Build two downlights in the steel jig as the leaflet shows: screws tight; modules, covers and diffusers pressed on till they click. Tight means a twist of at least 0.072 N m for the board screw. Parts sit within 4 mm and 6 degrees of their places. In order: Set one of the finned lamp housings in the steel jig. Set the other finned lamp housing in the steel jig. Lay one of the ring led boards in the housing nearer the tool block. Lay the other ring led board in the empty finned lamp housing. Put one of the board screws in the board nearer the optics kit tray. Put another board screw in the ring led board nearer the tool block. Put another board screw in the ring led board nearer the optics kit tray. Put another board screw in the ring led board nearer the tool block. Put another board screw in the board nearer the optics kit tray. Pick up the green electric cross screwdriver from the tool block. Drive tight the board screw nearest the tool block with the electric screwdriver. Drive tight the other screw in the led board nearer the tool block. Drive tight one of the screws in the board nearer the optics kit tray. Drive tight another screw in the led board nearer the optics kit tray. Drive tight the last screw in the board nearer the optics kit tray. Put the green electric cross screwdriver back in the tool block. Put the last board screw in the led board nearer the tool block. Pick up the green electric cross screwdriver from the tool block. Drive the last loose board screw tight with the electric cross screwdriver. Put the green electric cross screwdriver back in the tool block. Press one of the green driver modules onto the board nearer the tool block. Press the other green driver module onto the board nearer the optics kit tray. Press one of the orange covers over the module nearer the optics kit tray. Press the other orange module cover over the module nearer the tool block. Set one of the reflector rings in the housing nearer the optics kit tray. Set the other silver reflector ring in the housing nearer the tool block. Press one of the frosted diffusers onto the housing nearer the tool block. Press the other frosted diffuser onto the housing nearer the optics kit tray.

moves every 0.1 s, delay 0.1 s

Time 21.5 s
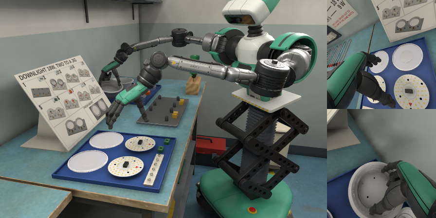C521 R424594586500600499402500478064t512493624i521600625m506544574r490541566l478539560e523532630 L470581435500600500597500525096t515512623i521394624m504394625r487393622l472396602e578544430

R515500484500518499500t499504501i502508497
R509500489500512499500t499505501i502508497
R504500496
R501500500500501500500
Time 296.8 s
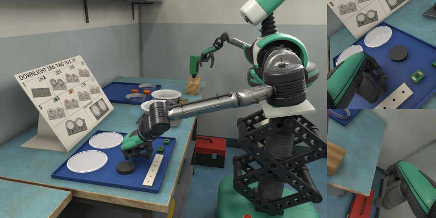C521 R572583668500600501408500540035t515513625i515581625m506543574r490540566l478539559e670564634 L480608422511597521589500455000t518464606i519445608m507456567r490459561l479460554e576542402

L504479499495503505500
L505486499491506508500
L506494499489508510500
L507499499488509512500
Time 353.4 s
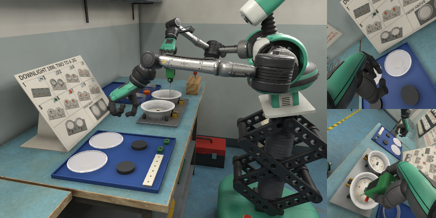C521 R510562560502600500474500404035t515521624i519571625m504571625r487567621l473568609e574551626 L465580439500600500600500493004t517467606i518439608m507457574r490460566l479461560e569535406

hold
hold
R500500500500506500500
R500499500500512500500
R501499500500515500500
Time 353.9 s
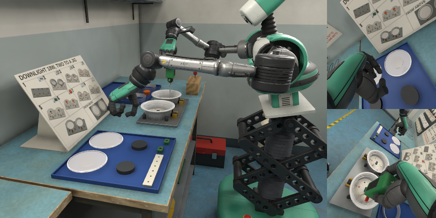C521 R510562560502600500468500405035t515521624i519571625m504571625r487567621l473568609e574551627 L465580439500600500600500493004t517467606i518439608m507457574r490460566l479461560e569535406

R501498499500515500500t500546480i501474491
R500497500500510500500
R500496500
R501496500500501500500
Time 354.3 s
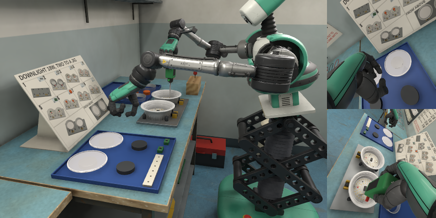C521 R510562560502600499453500412036t513521624i521571625m504572625r487567621l473568609e576551629 L465580440500600500600500493004t517467606i518439608m507457574r490460566l479461560e569535406

R501496500
R501496500500501500500
R500495499
Rt504546480
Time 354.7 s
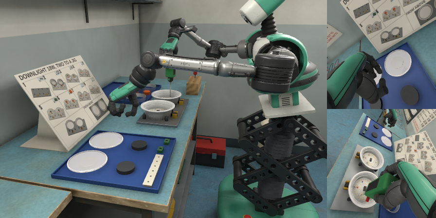C521 R510561560502600499452500413036t513521624i521571625m504572625r487568621l473568609e576550629 L465580440500600500600500493004t517467606i518439608m507457574r490460566l479461560e569535406

hold
hold
R501498500e503493504
Re505485507
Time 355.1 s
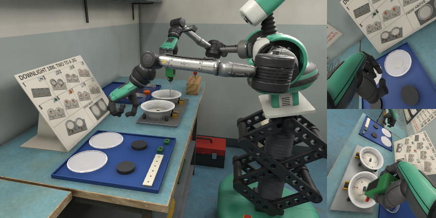C521 R510560560502600499452500413036t513521624i521571625m504572625r487568621l473568609e576550629 L465580439500600500600500493004t517467606i518439608m507457574r490460566l479461560e569535406

Re507480509
R500498500500500501500e507479508
Re506481506
Rt505546480
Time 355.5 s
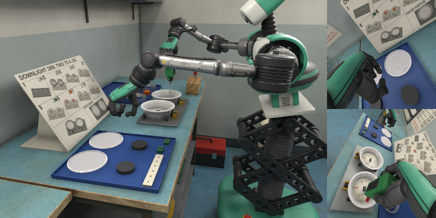C521 R510560560502600499452500412036t513521624i521571625m504572625r487568621l473568609e578543632 L465580440500600500600500493004t517467606i518439608m507457574r490460566l479461560e569535406

hold
hold
hold
hold
R499493500500502500500
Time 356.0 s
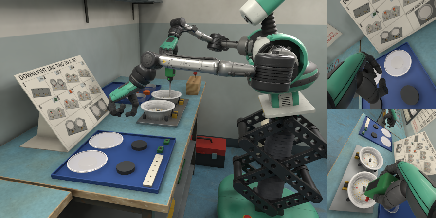C521 R510560560502600499452500412036t514521624i521571625m504572625r487568621l473568609e579540633 L465580440500600500600500493004t517467606i518439608m507457574r490460566l479461560e569535406

R497489500500505499500
R493491498500509499500
R489496497500513500500
R485498496500516501500t505546480
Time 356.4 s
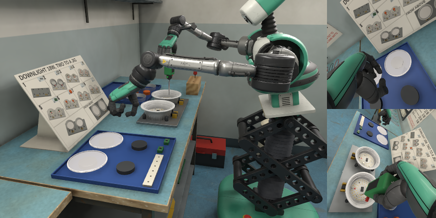C521 R508558559503600499444501417036t514521624i521571625m504572625r487568621l473568609e578539632 L465580440500600500600500493004t517467606i518439608m507457574r490460566l479461560e569535406

R484498496500518501500
R483499496500519500500e495491495
R483499497500519500500e495490494
R484499497500518500500
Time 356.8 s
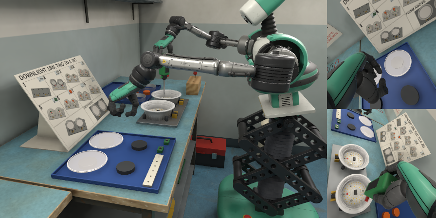C521 R500558558502600498424501435036t515521624i521571625m504572625r487567621l473568609e576536630 L465580440500600500600500493004t517467606i518439608m507457574r490460566l479461560e569535406

R486498496500516501500
R489499496501513501500
R491498498501510500500
R495498499500506500500
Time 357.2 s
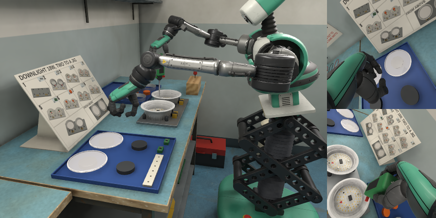C521 R495558556502600498413500451036t515521624i521571625m504572625r487567621l473568609e574534626 L465580439500600500600500493004t517467606i518439608m507457574r490460566l479461560e569535406

hold
hold
hold
hold
R503500498
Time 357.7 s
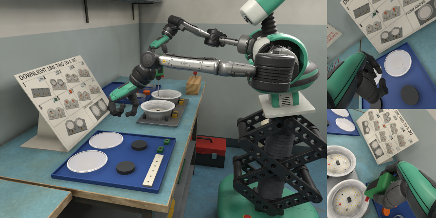C521 R494558556502600498410501456036t515521624i521571625m504572625r487567621l473568609e573533625 L465580440500600500600500493004t517467606i518439608m507457574r490460566l479461560e569535406

R506502495
R506503495
R504503497
R502502499
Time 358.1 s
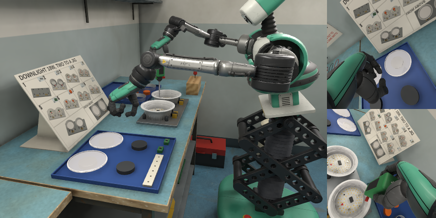C521 R495559555502600498410500456036t515521624i521571625m504572625r487567621l473568609e573534626 L465580439500600500600500493004t517467606i518439608m507457574r490460566l479461560e569535406

R501502500
R500501500t505546480
R500501500
R500500500
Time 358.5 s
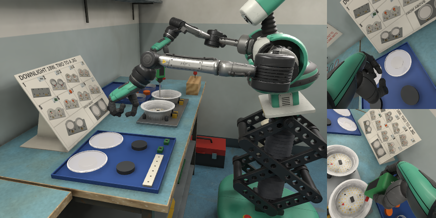C521 R495561555502600498410500456036t515521624i521571625m504572625r487567621l473568609e573534626 L465580440500600500600500493004t517467606i518439608m507457574r490460566l479461560e569535406

R500501500
hold
R501500500
R501500500
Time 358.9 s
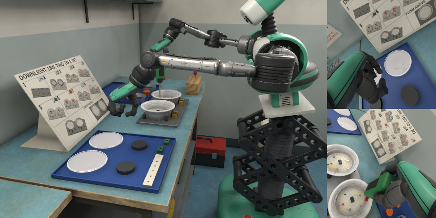C521 R495562555502600498410501456036t516521624i521571625m504571625r487567621l473568609e573535626 L465580440500600500600500493004t517467606i518439608m507457574r490460566l479461560e569535406

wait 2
R500499500
R500497500
R500496500
R501495500
R501496499
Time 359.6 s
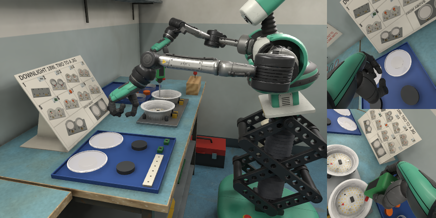C521 R495561555502600498410501456036t516521624i521571625m504571625r487567621l473568609e573535626 L465580440500600500600500493004t517467606i518439608m507457574r490460566l479461560e569535406

hold
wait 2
R500499500
R501500500
R501501500
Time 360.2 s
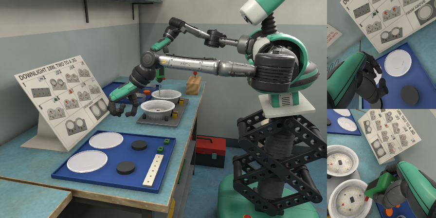C521 R495561554502600498410500456036t516521624i521571625m504571625r487567621l473568609e573534626 L465580440500600500600500493004t517467606i518439608m507457574r490460566l479461560e569535406

R501501501
R500501501
R500500500
hold
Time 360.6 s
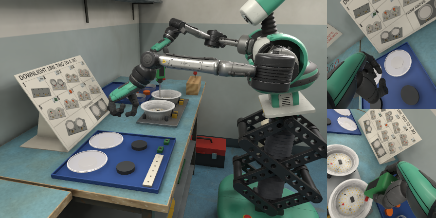C521 R495562555502600498410500456036t516521624i521571625m504571625r487567621l473568609e573535626 L465580439500600500600500493004t517467606i518439608m507457574r490460566l479461560e569535406

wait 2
R501502500
R501505500
R500506500
R500507500t503546479m500486495
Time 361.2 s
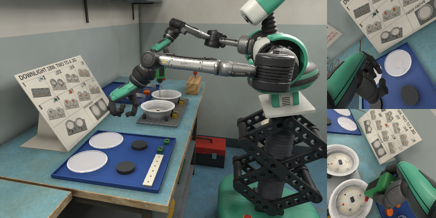C521 R495562554501600498410500456035t516521624i521571625m504571625r487567621l473568609e573535626 L465580439500600500600500493004t517467606i518439608m507457574r490460566l479461560e569535406

R500508501
R500508501
hold
R499509501
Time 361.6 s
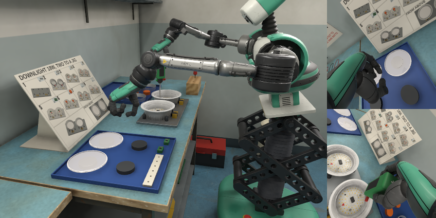C521 R496562554501600498410500456035t516521624i521571625m504571625r487567621l473568609e573535626 L465580439500600500600500493004t517467606i518439608m507457574r490460566l479461560e569535406

hold
hold
hold
hold
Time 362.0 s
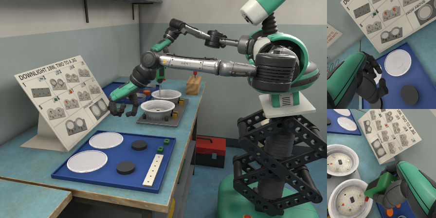C521 R495562554501600498410500456035t516521624i521571625m504571625r487567621l473568609e573535626 L466580439500600500600500493004t517467606i518439608m507457574r490460566l479461560e569535406

hold
R500509500t502546480
hold
hold
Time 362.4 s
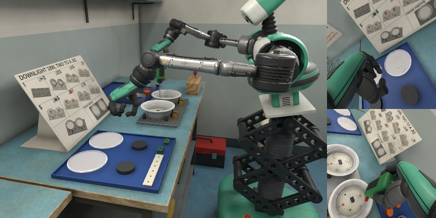C521 R496562554501600498410500456035t516521624i521571625m504571625r487567621l473568609e573535626 L465580439500600500600500493004t517467606i518439608m507457574r490460566l479461560e569535406

hold
hold
hold
R500509501
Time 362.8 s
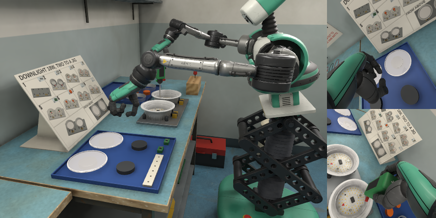C521 R496562554501600498410500456035t515521624i521571625m504571625r487567621l473568609e573536626 L465580439500600500600500493004t517467606i518439608m507457574r490460566l479461560e569535406

hold
hold
hold
hold
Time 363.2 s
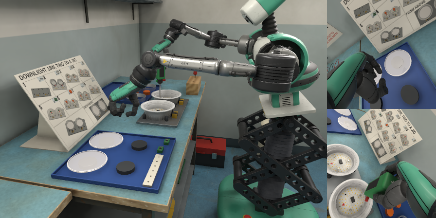C521 R496563554501600498410500456035t515521624i521571625m504571625r487567621l473568609e573536626 L466580439500600500600500493004t517467606i518439608m507457574r490460566l479461560e569535406

hold
R499509501
hold
hold
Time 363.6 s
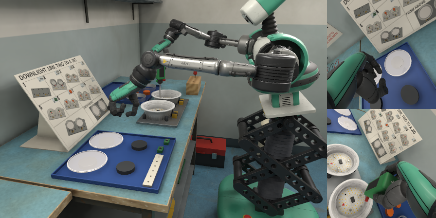C521 R496563554501600498410500456035t515521624i521571625m504571625r487567621l473568609e573536626 L465580439500600500600500493004t517467606i518439608m507457574r490460566l479461560e569535406

hold
hold
R500509500
hold
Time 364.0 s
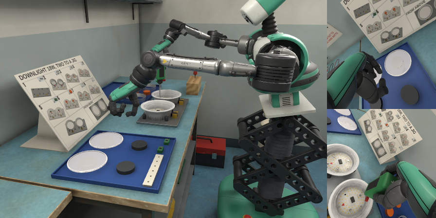C521 R496563554501600498410500456035t515521624i521571625m504571625r487567621l473568609e573536626 L466580439500600500600500493004t517467606i518439608m507457574r490460566l479461560e569535406

hold
hold
hold
R500509501
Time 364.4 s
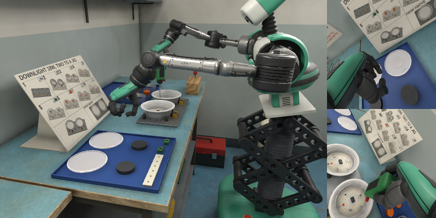C521 R496563554501600498410500456035t514521624i521571625m504572625r487567621l473568609e573536626 L466580439500600500600500493004t517467606i518439608m507457574r490460566l479461560e569535406

hold
hold
hold
Rt514545481m500483495r502490497
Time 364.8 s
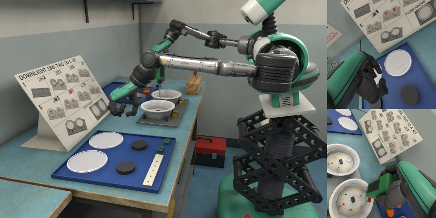C521 R496563554501600498411500455035t507522623i522570625m504574625r487568621l473568609e573536626 L466580439500600500600500493004t517467606i518439608m507457574r490460566l479461560e569535406

Rt518546481i498478492
Rt523547481i498480493m499482495
Rt529548480i498483494
R499509501t531548480
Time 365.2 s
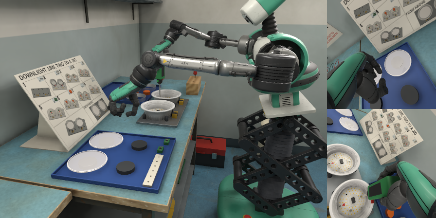C521 R496563554500600497411499454033t497521621i521565624m507573625r488568621l473568609e574536627 L466580439500600500600500493004t517467606i518439608m507457574r490460566l479461560e569535406

Rt532548479
hold
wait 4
Rm497482494r500491497
hold
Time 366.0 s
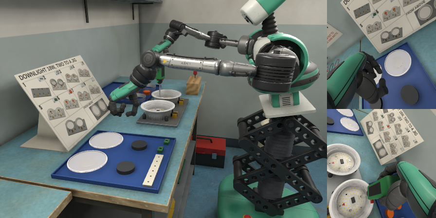C521 R496563554501600498412499453034t498521622i521565624m506573625r487568621l473568609e573536627 L466580439500600500600500493004t517467606i518439608m507457574r490460566l479461560e569535406

hold
R498509502501497499500
R499509502501490499500
R499509502500486499500
R499509501500486499500
